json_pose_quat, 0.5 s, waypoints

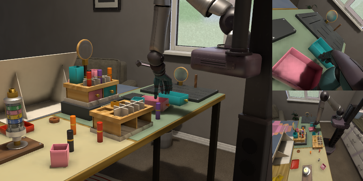R 453 11 61, 0 0 -100, 41 -91 0, 96, tips 15 -12 123, 21 106 124, 4 106 125, -12 107 121, -28 103 103. Base. Camera -599 1088 452, 73 -64 -24, -65 -76 1
{"arm": {"position": [0.453, 0.011, 0.061], "rotation": [0.001, 0.978, 0.210, 0.001], "gripper": 0.096, "thumb": [0.015, -0.012, 0.123], "index": [0.021, 0.106, 0.124], "middle": [0.004, 0.106, 0.125], "ring": [-0.012, 0.107, 0.121], "little": [-0.028, 0.103, 0.103]}, "base": [0.000, 0.000, 0.000]}

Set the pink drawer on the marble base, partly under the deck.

{"arm": {"position": [0.454, 0.012, 0.029], "thumb": [0.015, -0.013, 0.123], "index": [0.021, 0.105, 0.124], "ring": [-0.012, 0.106, 0.122], "little": [-0.028, 0.104, 0.103]}}
